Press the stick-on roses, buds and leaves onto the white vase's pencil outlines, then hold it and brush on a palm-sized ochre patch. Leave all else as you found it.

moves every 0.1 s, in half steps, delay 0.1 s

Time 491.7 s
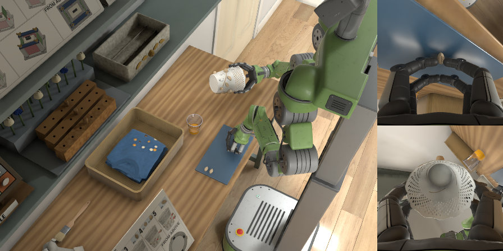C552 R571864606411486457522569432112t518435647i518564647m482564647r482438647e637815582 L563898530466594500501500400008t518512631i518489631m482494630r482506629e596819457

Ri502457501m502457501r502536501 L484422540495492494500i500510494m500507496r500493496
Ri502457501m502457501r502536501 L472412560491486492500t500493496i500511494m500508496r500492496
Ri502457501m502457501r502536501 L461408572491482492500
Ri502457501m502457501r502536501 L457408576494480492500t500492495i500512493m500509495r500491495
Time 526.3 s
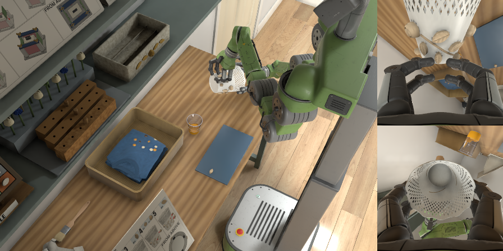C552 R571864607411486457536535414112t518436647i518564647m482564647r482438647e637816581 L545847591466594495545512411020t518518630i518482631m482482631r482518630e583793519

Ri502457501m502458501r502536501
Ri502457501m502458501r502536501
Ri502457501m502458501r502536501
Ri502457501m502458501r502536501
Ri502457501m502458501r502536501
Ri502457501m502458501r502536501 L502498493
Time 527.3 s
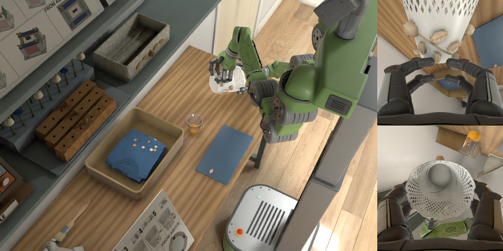C552 R571864606411486457536535414112t518436647i518564647m482564647r482438647e637816581 L546847590466594495545512411020t518518630i518482631m482482631r482518630e583793518

Ri502457501m502458501r502536501
Ri502457501m502458501r502536501 L500498497
Ri502457501m502458501r502536501
Ri502457501m502458501r502536501
Ri502457501m502458501r502536501
Ri502457501m502458501r502536501
Ri502457501m502458501r502536501 L499494498
Ri502457501m502458501r502536501 L498490501
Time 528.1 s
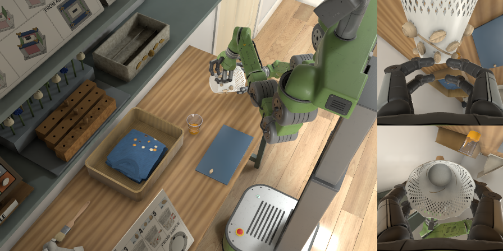C552 R571864606411486457536535414112t518436647i518564647m482564647r482438647e637816581 L546847590466594495545512411020t518518630i518482631m482482631r482518630e583793518

Ri502456501m502458501r502536501 L492488509
Ri502456501m502458501r502536501 L486488520
Ri502457501m502458501r502536501 L487492519
Ri502457501m502458501r502536501 L495500510
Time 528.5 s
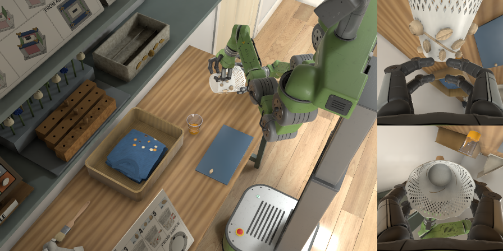C552 R571864606411486457536535414112t518436647i518564647m482564647r482438647e637816581 L543845594466594495545512411020t518518630i518482631m482482631r482518630e582790522

Ri502457501m502458501r502536501 L500508500
Ri502456501m502458501r502536501 L502510496
Ri502456501m502458501r502536501 L502506496
Ri502456501m502458501r502536501 L502504496
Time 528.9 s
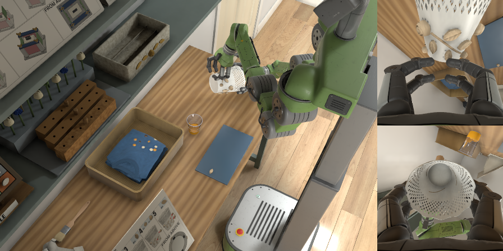C552 R571864606411486457536535414112t518436647i518564647m482564647r482438647e637816581 L543846595466594495545512411020t518518630i518482631m482482631r482518630e582791522

Ri502456501m502458501r502536501 L502496496
Ri502456501m502458501r502536501 L503490495t501501501
Ri502456501m502458501r502536501 L507490489
Ri502457501m502458501r502536501 L511496482
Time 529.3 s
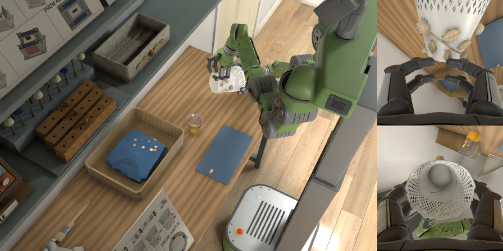C552 R571864607411486457536535414112t518436647i518564647m482564647r482438647e637816581 L543846594466594495545512411020t519518630i518482631m482482631r482518630e582791521

Ri502457501m502458501r502536501 L510504484
Ri502457501m502458501r502536501 L505508490
Ri502456501m502458501r502536501 L502508496t499500500
Ri502456501m502458501r502536501
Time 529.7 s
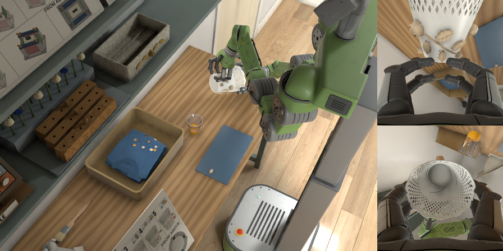C552 R571864606411486457536535414112t518436647i518564647m482564647r482438647e637816581 L545846592466594495545512411021t519518631i518482631m482482631r482518630e583792519

Ri502457501m502458501r502536501
Ri502457501m502458501r502536501 Le498522507
Ri502457501m502458501r502536501 L500498497
Ri502456501m502458501r502536501
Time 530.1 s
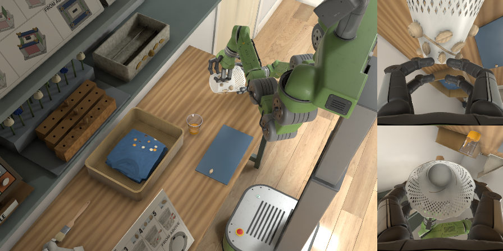C552 R571864607411486457536535414112t518436647i518564647m482564647r482438647e637816581 L545847592466594495545512411021t518518631i518482631m482482631r482518630e583793520

Ri502456501m502458501r502536501
Ri502456501m502458501r502536501 L502498499
Ri502457501m502458501r502536501 L500496503
Ri502457501m502458501r502536501 L500496503
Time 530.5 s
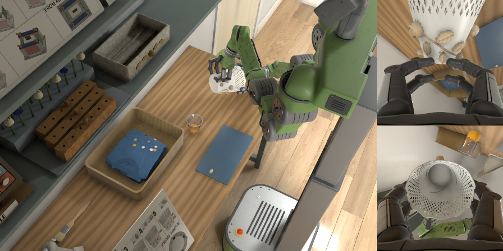C552 R571864606411486457536535414112t518436647i518564647m482564647r482438647e637816581 L545847593466594495545512411021t518518631i518482631m482482631r482518630e582793520

Ri502457501m502458501r502536501
Ri502457501m502458501r502536501 L502498499
Ri502457501m502458501r502536501
Ri502457501m502458501r502536501 Lt501499500
Ri502457501m502458501r502536501 L500498497
Ri502457501m502458501r502536501
Ri502457501m502458501r502536501
Ri502457501m502458501r502536501 Lt500499499
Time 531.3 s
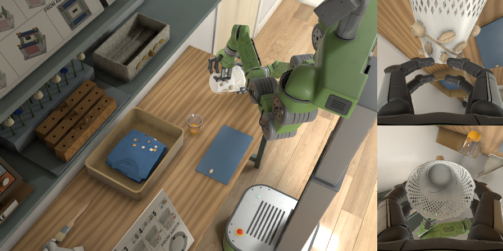C552 R571864607411486457536535413112t518435647i518563647m482564647r482438647e637816581 L544847593466594495545512411021t519519631i518482631m482482631r482518630e582792521

Ri502457501m502458501r502536501
Ri502457501m502458501r502536501 Lt500498499e498514507
Ri502457501m502458501r502536501 L502496499
Ri502457501m502458501r502536501
Ri502456501m502458501r502536501 Lt499500500
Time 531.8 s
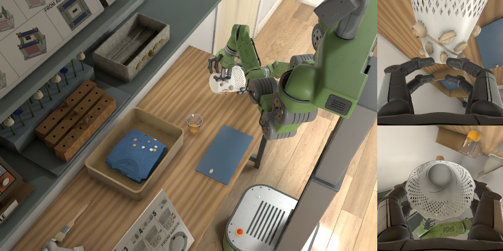C552 R571864606411486457536535414112t518436647i518564647m482564647r482438647e637816581 L544846594466594495545512411020t519517630i518482631m482482631r482518630e582793521

Ri502456501m502458501r502536501
Ri502456501m502458501r502536501 L500500494
Ri502457501m502458501r502536501 L504502492
Ri502457501m502458501r502536501
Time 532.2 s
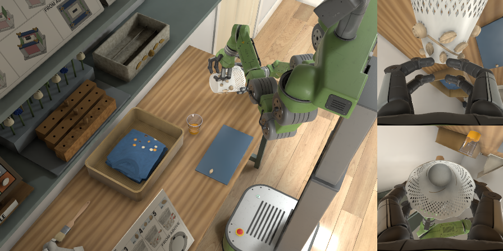C552 R571864606411486457536535414112t518436647i518564647m482564647r482438647e637816581 L544847593466594495545512411020t518517630i518482631m482482631r482518630e582793521

Ri502456501m502458501r502536501
Ri502456501m502458501r502536501 L500498497
Ri502456501m502458501r502536501 L497496500
Ri502457501m502458501r502536501
Ri502457501m502458501r502536501
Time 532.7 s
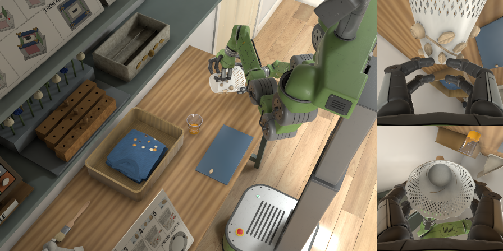C552 R571864606411486457536535414112t518436647i518564647m482564647r482438647e637816581 L544847593466594495545512411020t518518630i518482631m482482631r482518630e582793521

Ri502456501m502458501r502536501
Ri502456501m502458501r502536501
Ri502456501m502458501r502536501
Ri502457501m502458501r502536501
Ri502457501m502458501r502536501
Ri502456501m502458501r502536501
Ri502456501m502458501r502536501
Ri502456501m502458501r502536501 L503496495
Ri502457501m502458501r502536501 L505492490
Ri502457501m502458501r502536501 L509492482
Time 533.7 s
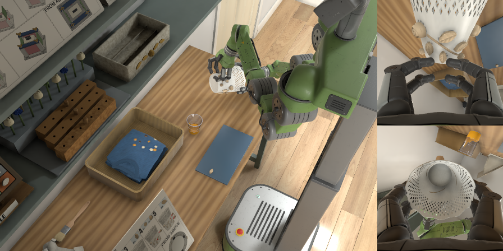C552 R571864606411486457536535414112t518436647i518564647m482564647r482438647e637816581 L544846593466594495545512411020t518518630i518482631m482482631r482518630e583793520

Ri502456501m502458501r502536501 L512494471
Ri502456501m502458501r502536501 L511498473
Ri502456501m502458501r502536501 L506502485
Ri502457501m502458501r502536501 L500506494
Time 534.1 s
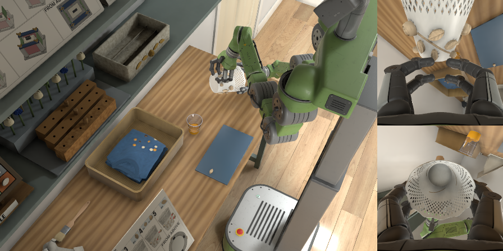C552 R571864606411486457536535414112t518436647i518564647m482564647r482438647e637816581 L546846589466594496545512411020t518518630i518482631m482482631r482518630e584795516

Ri502457501m502458501r502536501 L499508498
Ri502456501m502458501r502536501
Ri502456501m502458501r502536501 L502502499
Ri502456501m502458501r502536501 L502496496
